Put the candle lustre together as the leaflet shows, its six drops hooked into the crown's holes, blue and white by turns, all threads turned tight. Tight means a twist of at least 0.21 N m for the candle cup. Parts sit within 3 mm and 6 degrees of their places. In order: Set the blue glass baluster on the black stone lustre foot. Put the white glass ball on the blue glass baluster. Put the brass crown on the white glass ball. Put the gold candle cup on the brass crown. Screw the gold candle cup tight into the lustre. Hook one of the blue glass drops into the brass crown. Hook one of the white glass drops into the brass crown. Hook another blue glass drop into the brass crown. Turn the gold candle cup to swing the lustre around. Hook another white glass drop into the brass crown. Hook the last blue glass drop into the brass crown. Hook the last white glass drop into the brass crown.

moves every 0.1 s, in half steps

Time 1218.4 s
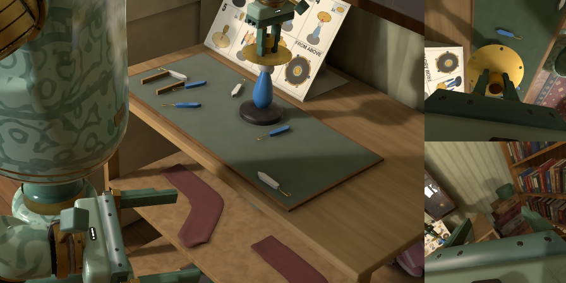C535 R498645409595507531529525408110e376633409 L537689621500600499420500440029e491582643

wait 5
L498502500
hold
hold
L498502500500500500515
hold
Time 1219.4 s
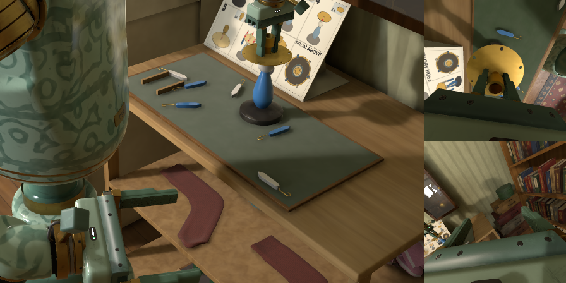C535 R498645409595507531529525408110e376633409 L537689621500600499420500440043e491582643

L498500500
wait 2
L500500500500500500460
L500500500500500500460
L500500500500500500460
hold
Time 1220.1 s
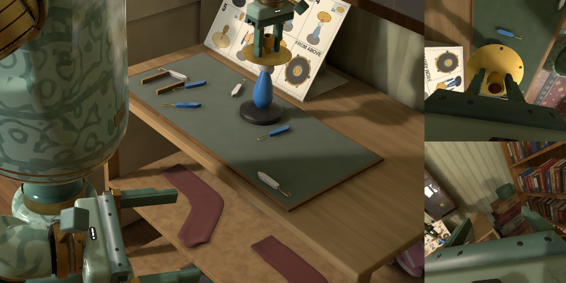C535 R498645409595507531529525408110e376633409 L537689621500600499420500440044e491582643

hold
hold
L500500500500500500490
L500500500500500500490
L500500500500500500490
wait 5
L500502500
hold
hold
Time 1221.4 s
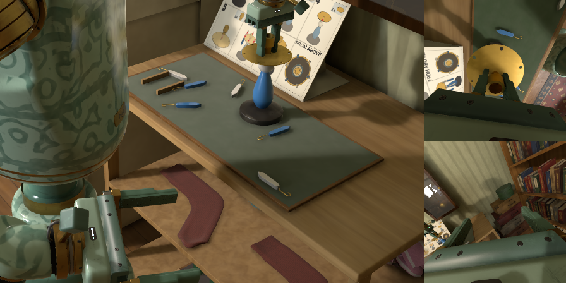C535 R498645409595507531529525408110e376633409 L537689621500600499420500440029e491582642

L500502500500500500515
hold
L498500500
hold
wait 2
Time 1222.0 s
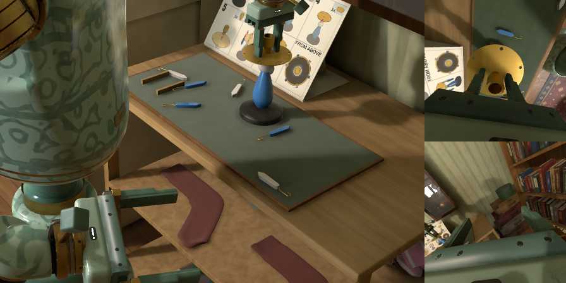C535 R498645409595507531529525408110e376633409 L537689621500600499420500440044e491582642

L500500500500500500460
L500500500500500500460
L500500500500500500461
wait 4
L500502500
hold
hold
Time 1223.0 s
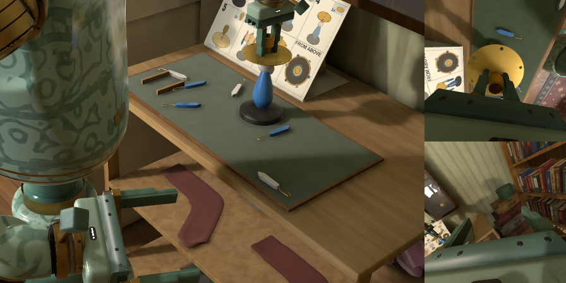C535 R498645409595507531529525408110e376633409 L537689621500600499420500440029e491582642

hold
L500502500500500500515
hold
L500500500
hold
L500500500500500500460
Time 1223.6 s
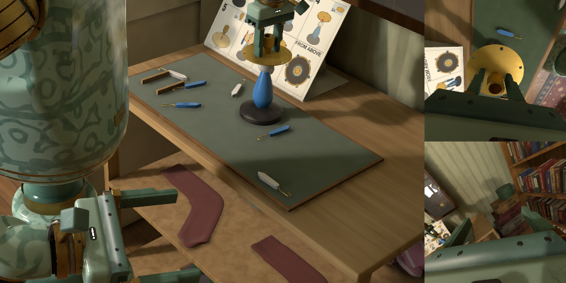C535 R498645409595507531529525408110e376633409 L537689621500600499420500440044e491582642

L500500500500500500460
L500500500500500500460
L498500500500500500490
L498500500500500500490
L498500500500500500490
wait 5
L500502500
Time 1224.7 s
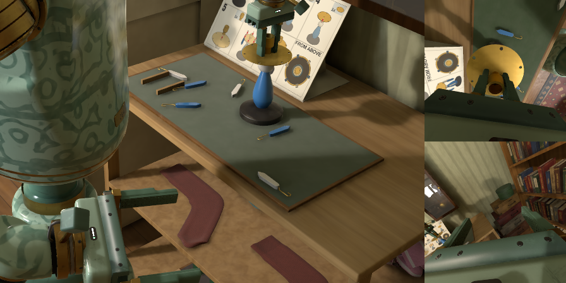C535 R498645409595507531529525408110e376633409 L537689621500600499420500440029e491582642

hold
hold
hold
L498502500500500500515
hold
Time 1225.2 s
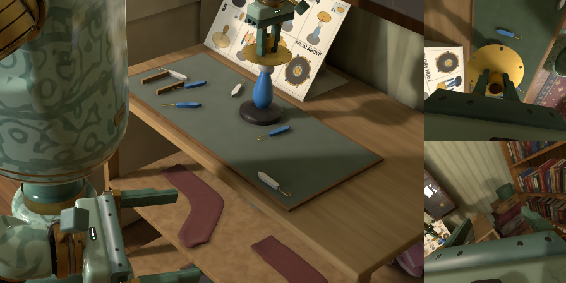C535 R498645409595507531529525408110e376633409 L537689621500600499420500440031e491582642

L500500500
L500500502
L500500502500500500460
L500500500500500500460
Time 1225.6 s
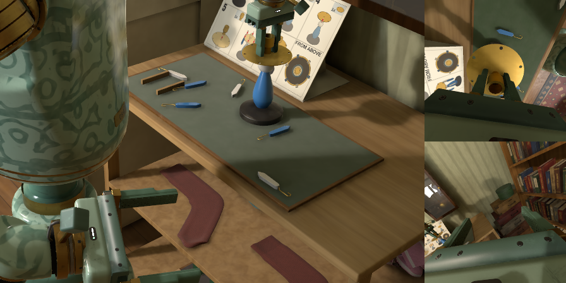C535 R498645409595507531529525408110e376633409 L537689622500600499420500440029e491582642

L500500500500500500468
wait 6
L500502500
hold
hold
L500502500500500500515
hold
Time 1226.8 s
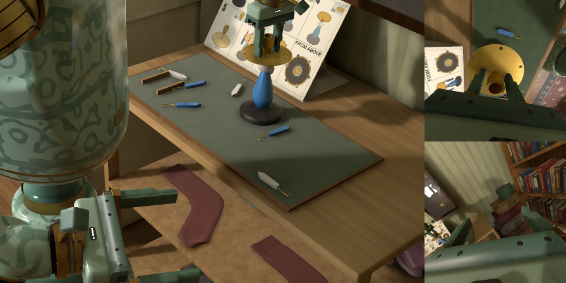C535 R498645409595507531529525408110e376633409 L537689621500600499420500440044e491582642

L500500500
hold
L500500500500500498460
L500500500500500498460
L498500500500500500471
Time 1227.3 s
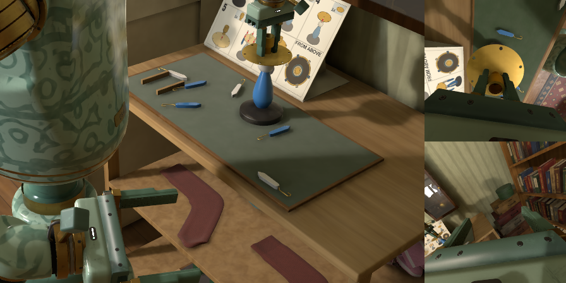C535 R498645409595507531529525408110e376633409 L537689621500600499420500440029e491582642

hold
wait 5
L500502500
hold
hold
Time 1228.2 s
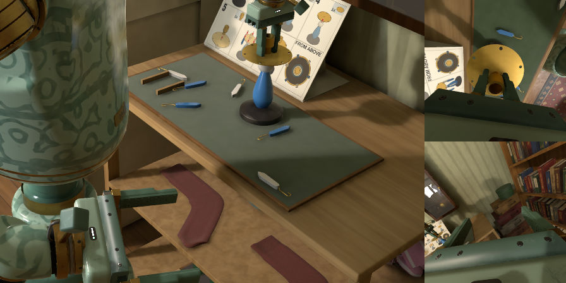C535 R498645409595507531529525408110e376633409 L537689621500600499420500440029e491582642

hold
L498502500500500500515
hold
L500500500
hold
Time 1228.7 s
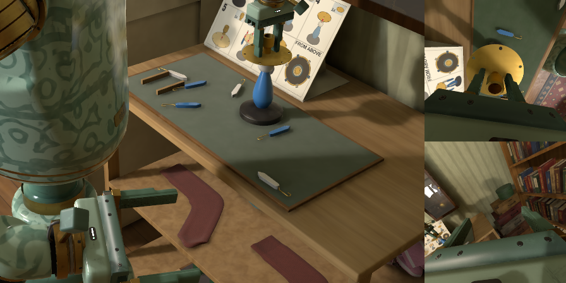C535 R498645409595507531529525408110e376633409 L537689621500600499420500440044e491582642

L500500502500500500460
L500500502500500500460
L500500500500500500460
L500500500500500500490
L500500500500500500490
L500500500500500500490
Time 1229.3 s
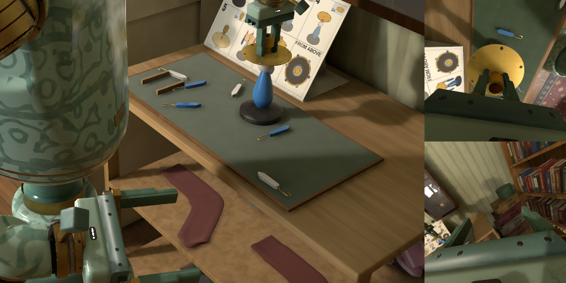C535 R498645409595507531529525408110e376633409 L537689621500600499420500440029e491582642

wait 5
L500502500
hold
hold
L500502500500500500515
hold
L500500500
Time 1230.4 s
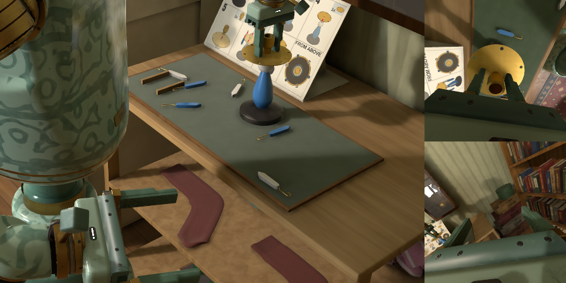C535 R498645409595507531529525408110e376633409 L537689621500600499420500440044e491582642

hold
L498500500498500500460
L498500500500500500460
L500500500500500500460
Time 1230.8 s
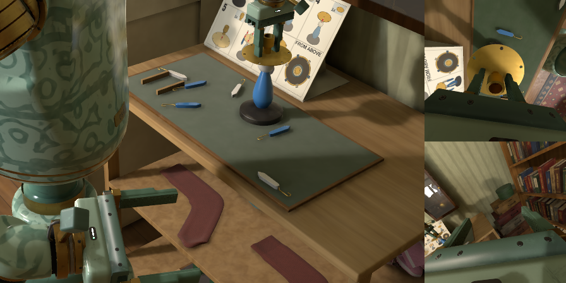C535 R498645409595507531529525408110e376633409 L537689622500600499420500440044e491582642

hold
L500500500
L498500500500500500468
hold
L500500500
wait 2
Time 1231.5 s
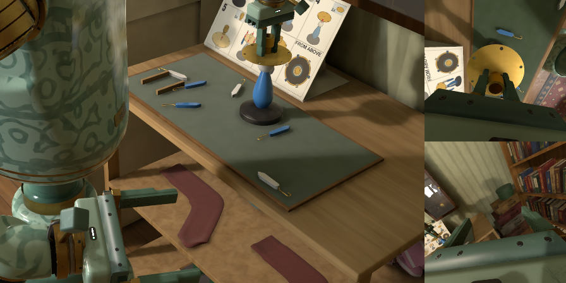C535 R498645409595507531529525408110e376633409 L537689621500600499420500440029e491582642

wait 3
L500502500
hold
hold
L500502500500500500515
hold
L498500500
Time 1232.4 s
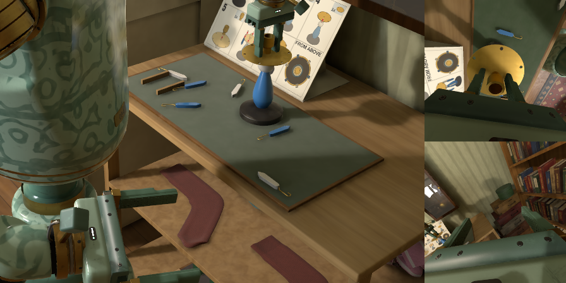C535 R498645409595507531529525408110e376633409 L537689621500600499420500440044e491582642

hold
hold
hold
L500500500500500500460
L500500500500500500460
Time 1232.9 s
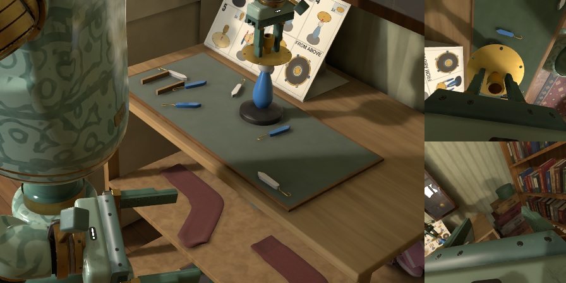C535 R498645409595507531529525408110e376633409 L537689621500600499420500440043e491582642

L500500500500500500460
L500502500500500500490
L500502500500500500490
L500502500500500500490
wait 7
L500502500500500500515
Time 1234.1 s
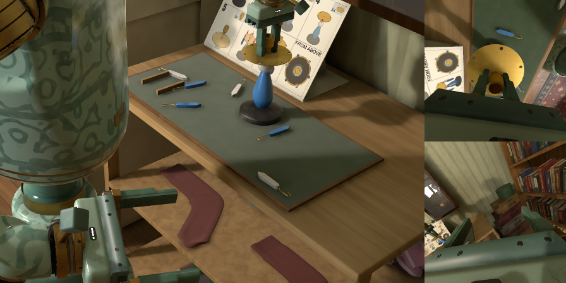C535 R498645409595507531529525408110e376633409 L537689621500600499420500440029e491582642

L500500500
hold
hold
L500500500500500498460
L500500500500500498460
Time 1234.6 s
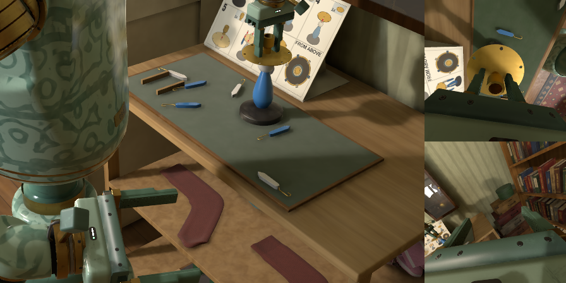C535 R498645409595507531529525408110e376633409 L537689621500600499420500440039e491582642

L498500500500500500461
hold
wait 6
L500502500
hold
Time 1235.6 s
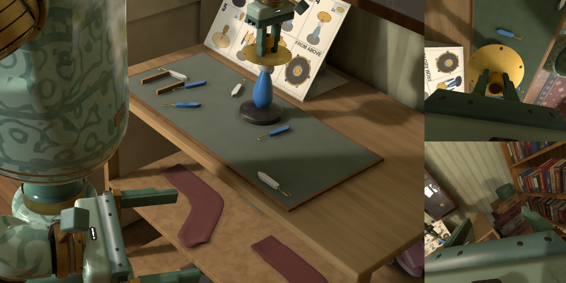C535 R498645409595507531529525408110e376633409 L537689621501600499420500440029e491582642

hold
hold
L498502500500500500515
hold
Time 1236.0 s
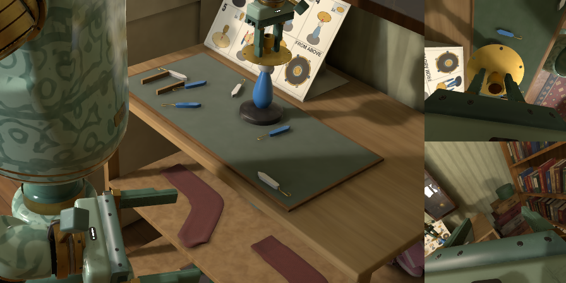C535 R498645409595507531529525408110e376633409 L537689621501600499420500440044e491582642

L500500502
L500500502
L500500500500500500460
L500500500500500500460
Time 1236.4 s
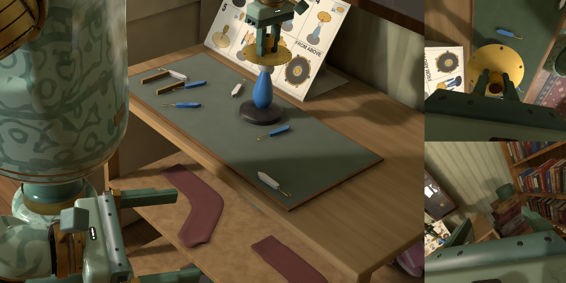C535 R498645409595507531529525408110e376633409 L537689621500600499420500440029e491582642

L500500500500500500471
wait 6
L500502500
hold
hold
hold
L500502500500500500515
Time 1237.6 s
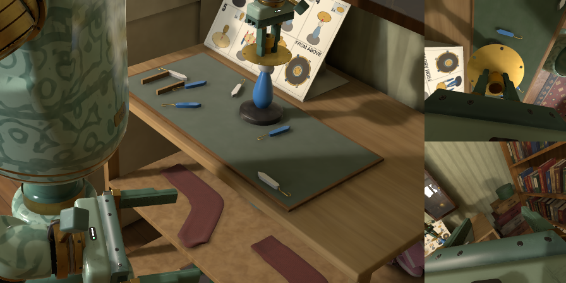C535 R498645409595507531529525408110e376633409 L537689621500600499420500440029e491582642

L500500500
hold
hold
L500500500500500500460
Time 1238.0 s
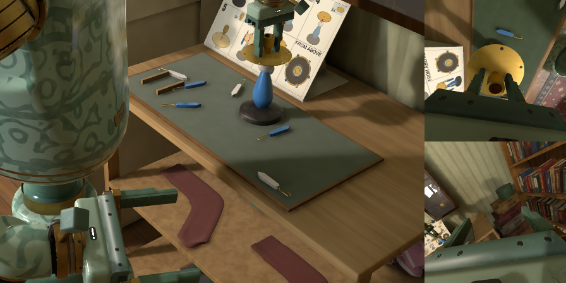C535 R498645409595507531529525408110e376633409 L537689621500600499420500440043e491582642

L500500500500500500460
L500500500500500500471
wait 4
L500502500
hold
hold
L500502500500500500515
hold
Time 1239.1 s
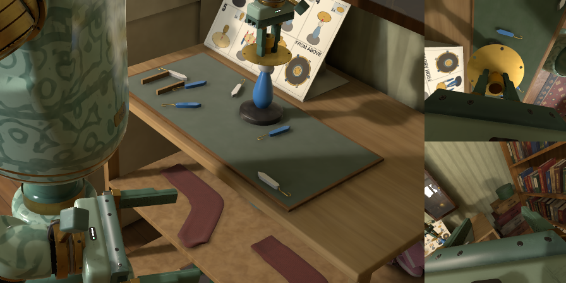C535 R498645409595507531529525408110e376633409 L537689621500600499420500440034e491582642

L500500500
hold
L500500500500500500460
L498500500500500500460
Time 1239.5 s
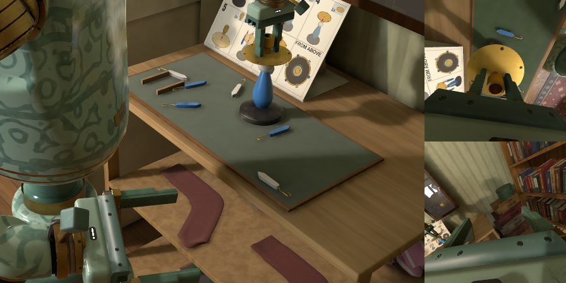C535 R498645409595507531529525408110e376633409 L537689621500600499420500440029e491582642

L500500500500500500471
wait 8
L498502500
hold
hold
L500502500500500500515
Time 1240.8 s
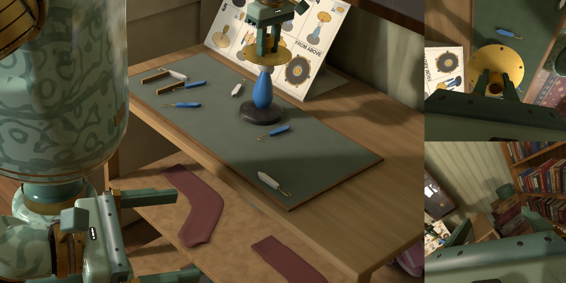C535 R498645409595507531529525408110e376633409 L537689621500600499420500440029e491582642

hold
L500500500
hold
L498500502500500500460
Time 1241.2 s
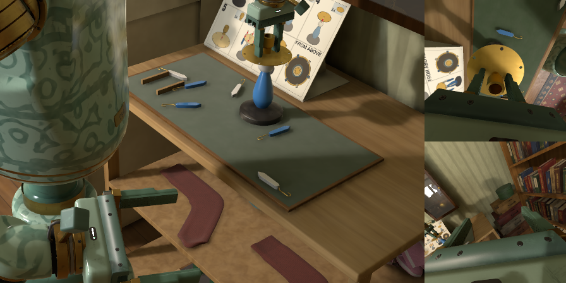C535 R498645409595507531529525408110e376633409 L537689621500600499420500440042e492582642

L498500500500500500460
L500500500500500500471
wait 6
L498502500
hold
hold
L500502500498500500515
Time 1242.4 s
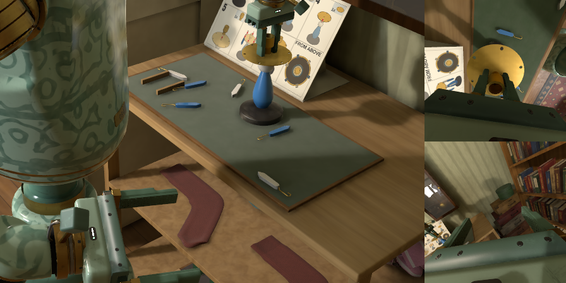C535 R498645409595507531529525408110e376633409 L537689621500600499420500440029e491581642

hold
L498500500
hold
L500500502500500500460
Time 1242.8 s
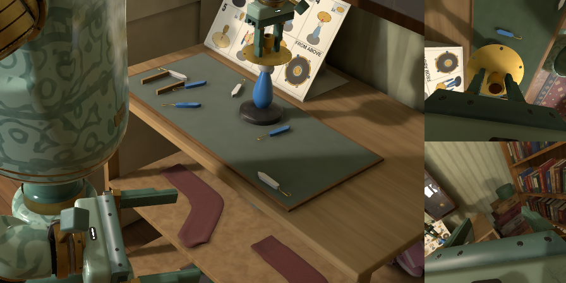C535 R498645409595507531529525408110e376633409 L537689621500600499420499440044e491582642

L500500500500500500460
L500500500500500500460
L500500500500500500490
L500500500500500500490
L500500500500500500490
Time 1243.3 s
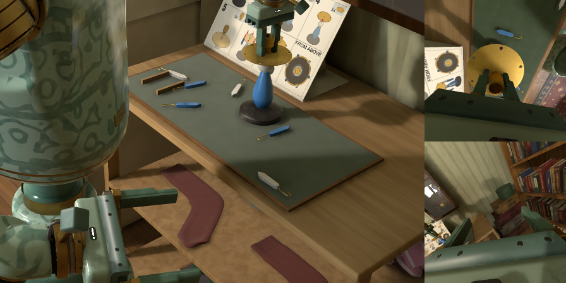C535 R498645409595507531529525408110e376633409 L537689621500600499420499440029e491582642

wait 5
L500502500
hold
hold
L500502500500500500515
hold
L500500500
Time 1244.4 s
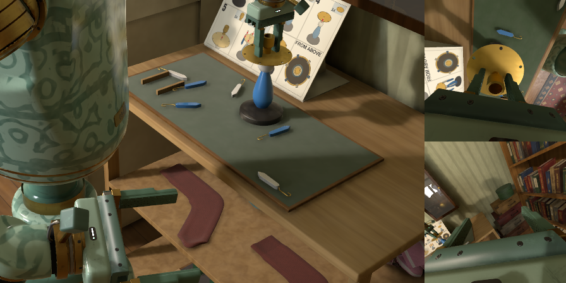C535 R498645409595507531529525408110e376633409 L537689621500600499420499440044e491582642

hold
L500500500500500500460
L498500500500500500460
L498500500500500500460
L500500500500500500490
L500500500500500500490
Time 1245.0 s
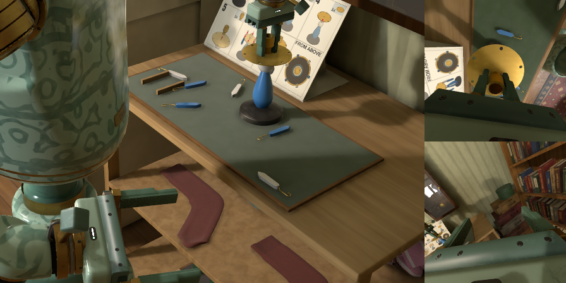C535 R498645409595507531529525408110e376633409 L537689621500600499420500440029e491582642

L500500500500500500490
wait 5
L498502500
hold
hold
L498502500500500500515
hold
L500500502
L500500502
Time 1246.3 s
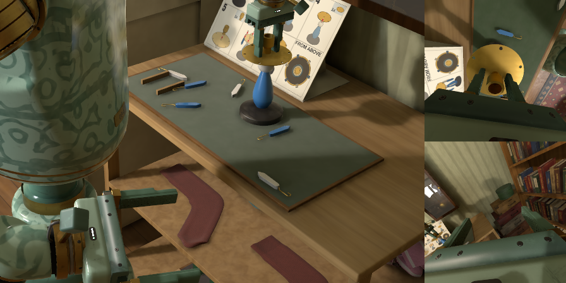C535 R498645409595507531529525408110e376633409 L537689621500600499420500440044e491582642

L500500500500500500460
L500500500500500500460
L500500500500500500460
L500500500500500500490
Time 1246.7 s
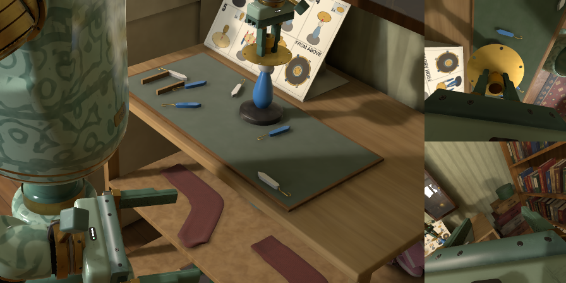C535 R498645409595507531529525408110e376633409 L537689621500600499420500440029e491582642

L500500500500500500490
L500500500500500500490
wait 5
L500502500
hold
hold
L500502500500500500515
hold
L500500500
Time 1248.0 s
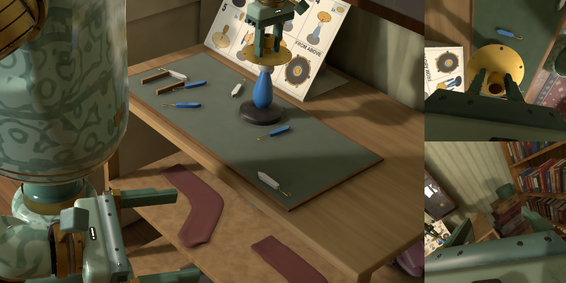C535 R498645409595507531529525408110e376633409 L537689621500600499420500440044e491582642

L498500500
hold
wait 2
L500500500500500500460
L500500500500500500460
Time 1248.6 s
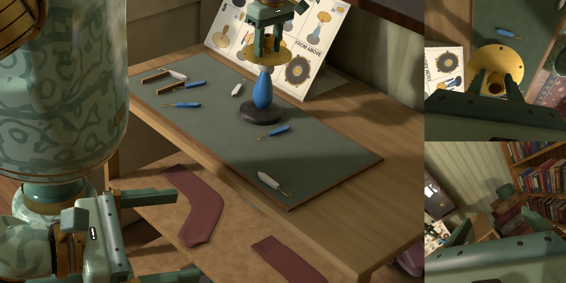C535 R498645409595507531529525408110e376633409 L537689621500600499420500440029e491581642

L500500500500500500460
L500500500500500500490
L500500500500500500490
L500500500500500500490
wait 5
L500502500
hold
hold
L500502500500500500515
hold
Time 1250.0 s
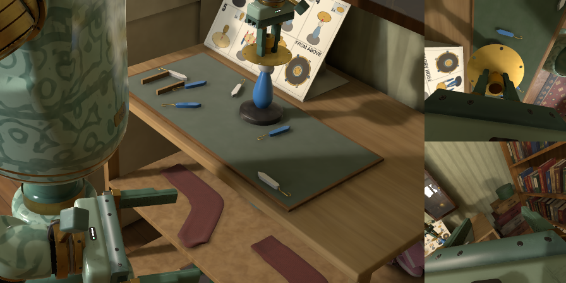C535 R498645409595507531529525408110e376633409 L537689621500600499420500440040e491582642

L498500500
hold
hold
hold
L500500500500500500460
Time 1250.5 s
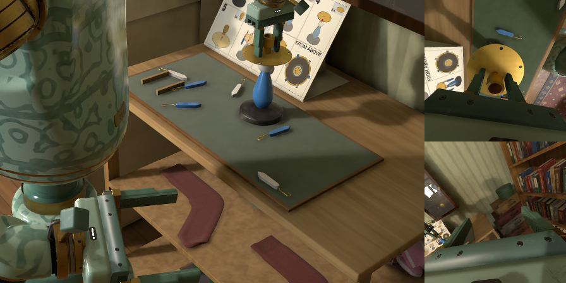C535 R498645409595507531529525408110e376633409 L537689621500600499420500440044e491581642

L500500500500500500460
L500500502500500500465
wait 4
L500502500
hold
hold
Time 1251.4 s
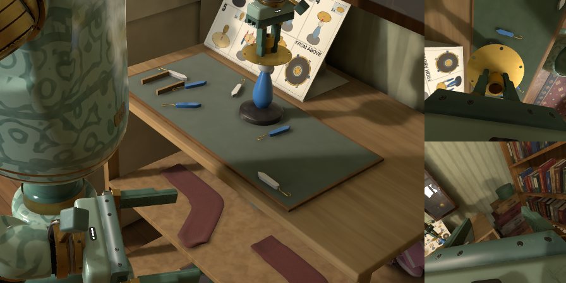C535 R498645409595507531529525408110e376633409 L537689621500600499420500440029e491582642

L500502500500500500515
hold
L500500500
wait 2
L500500500500500500460
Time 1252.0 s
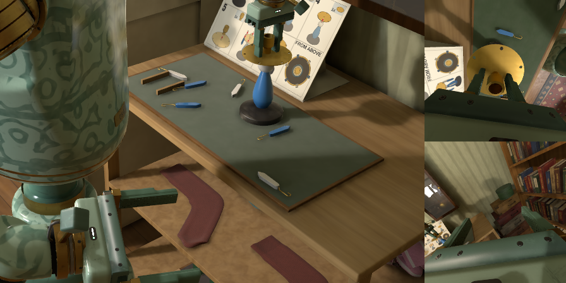C535 R498645409595507531529525408110e376633409 L537689621500600499420500440044e492581642

L500500500500500500460
L500500500500500500468
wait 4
L500502500
hold
hold
L500502500500500500515
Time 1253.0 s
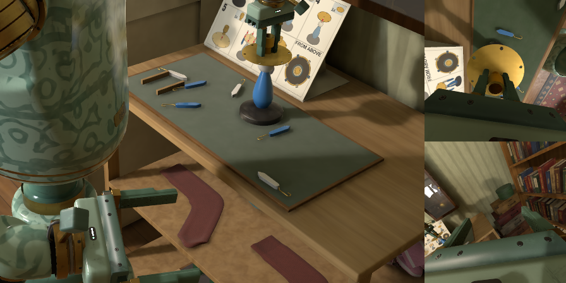C535 R498645409595507531529525408110e376633409 L537689621500600499420500440029e492581642

hold
hold
L498500500
L498500500498500500460
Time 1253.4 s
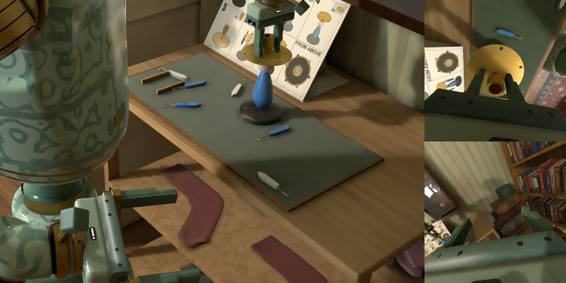C535 R498645409595507531529525408110e376633409 L537689621500600499420500440044e492581642

L500500500498500500460
L500500502500500500471
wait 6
L500502500
hold
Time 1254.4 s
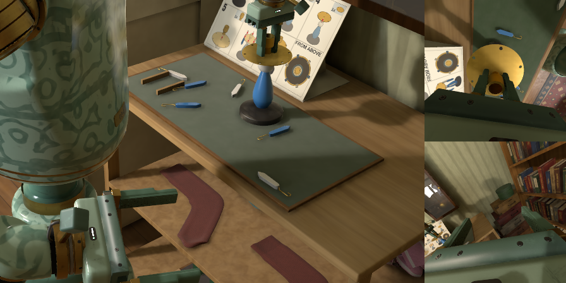C535 R498645409595507531529525408110e376633409 L537689621500600499420499440029e491582642

hold
L500502500500500500515
hold
L498500502
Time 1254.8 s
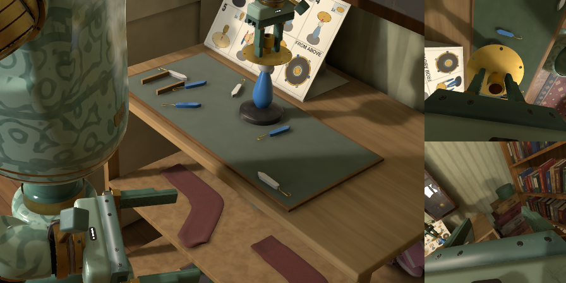C535 R498645409595507531529525408110e376633409 L537689621500600499420499440044e492582642

hold
hold
hold
L500500498500500500460
L500500500500500500460
